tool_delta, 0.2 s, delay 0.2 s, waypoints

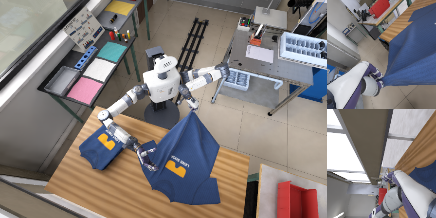R -60 1046 214, 88 -47 -10, 5 30 -95, 96, tips 15 -12 123, 21 106 124, 4 106 125, -13 107 122, -28 104 102. L 225 1210 646, 0 100 0, -87 0 50, 0, tips 13 -52 119, 19 -60 126, 3 -57 124, -12 -52 122, -28 -54 109. Base. Camera 1333, -1 88 48, 100 1 0

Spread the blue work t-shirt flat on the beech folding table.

R586566454478591532500t500500500i500500500 L501500500500500499500t507476485i501524490m501509496r500500500l500500500 B500500500
